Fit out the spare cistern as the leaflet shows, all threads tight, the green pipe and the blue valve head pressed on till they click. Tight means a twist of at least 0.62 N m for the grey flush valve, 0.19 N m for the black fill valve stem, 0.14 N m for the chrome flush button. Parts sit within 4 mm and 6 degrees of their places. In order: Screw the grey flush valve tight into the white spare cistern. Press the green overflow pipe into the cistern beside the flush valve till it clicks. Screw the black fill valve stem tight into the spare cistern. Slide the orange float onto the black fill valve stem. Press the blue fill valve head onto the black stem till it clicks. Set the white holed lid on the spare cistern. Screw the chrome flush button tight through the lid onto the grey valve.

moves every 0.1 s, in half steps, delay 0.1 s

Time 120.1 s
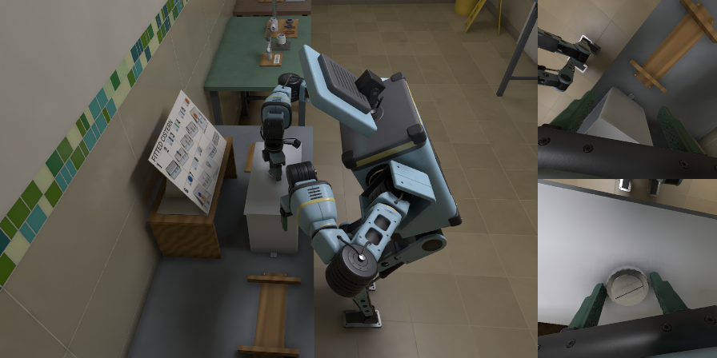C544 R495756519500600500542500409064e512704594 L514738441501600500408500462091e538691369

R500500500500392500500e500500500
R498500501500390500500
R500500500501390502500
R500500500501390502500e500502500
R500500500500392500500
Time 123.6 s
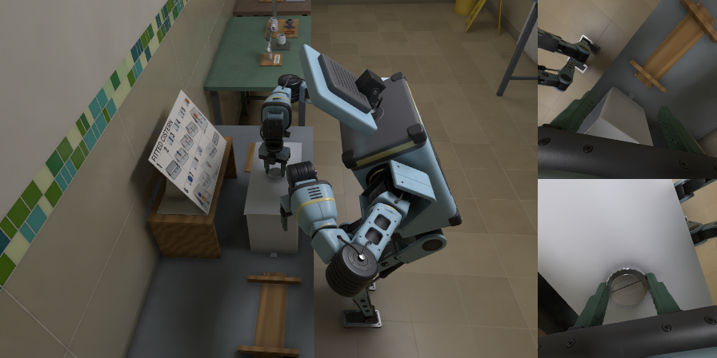C544 R495756519500600500589500455054e512705594 L514738441501600500408500462091e538691369

R498502501500610500500e501492502
R498502501501608502500
R500502500501608502500
R498502501501610502500
R498502501501610502500e500494500
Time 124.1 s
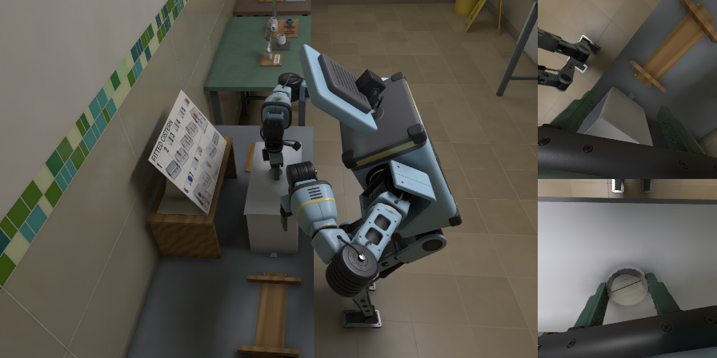C544 R495756519500600500516500401054e512703594 L514738441501600500408500462091e538691369

R498502501501610502500
R498502501501610502500
R498502501500608500500e501492502
R498502501500610500500
R500502500501610502500
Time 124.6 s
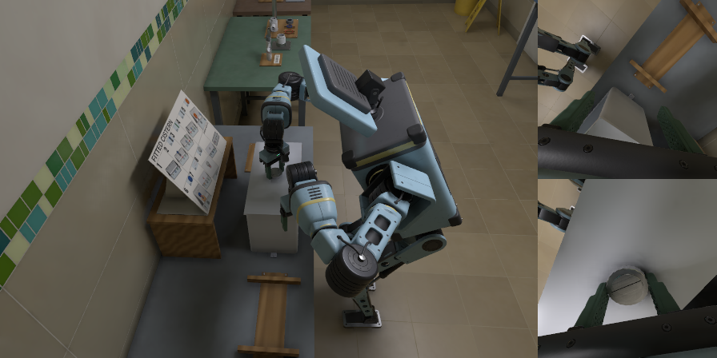C544 R495756518500600500417500444054e512702594 L514738441501600500408500462091e538691369

R500502500500584500500
R498502501500540500500
hold
hold
hold
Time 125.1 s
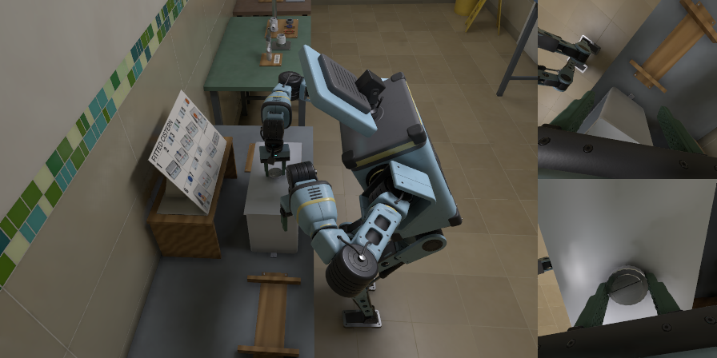C544 R495756518500600500400500491054e512702594 L514738441501600500408500462091e538691369

R500502500500498500510
hold
hold
hold
R500498500500476500500
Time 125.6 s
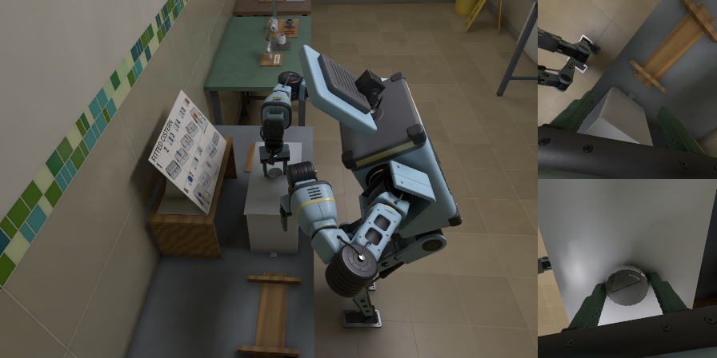C544 R495756519500600500400500490064e512702594 L513738441501600500408500462091e538691369

R500500500500432500500e501494502
R500500500500400500500
R500500500501392502500
R500500500500390500500
R500500500502390499500
